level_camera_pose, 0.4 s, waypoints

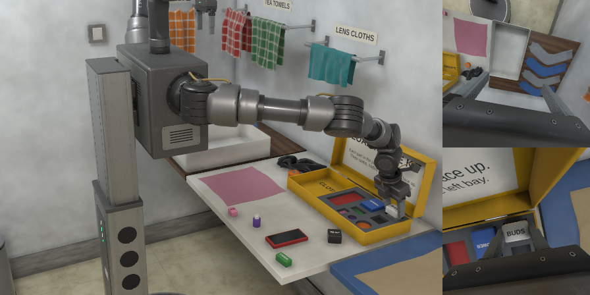R 570 797 1361, 28 95 14, 44 1 -90, 49. L -62 330 2009, 0 100 0, -43 0 90, 110. Base. Camera 1648, 0 39 92, 100 -1 0
R642699590528595514544501410049 L485583752500600500457500590110 B500500500

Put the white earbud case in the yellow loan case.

R643700591528595514544501410043
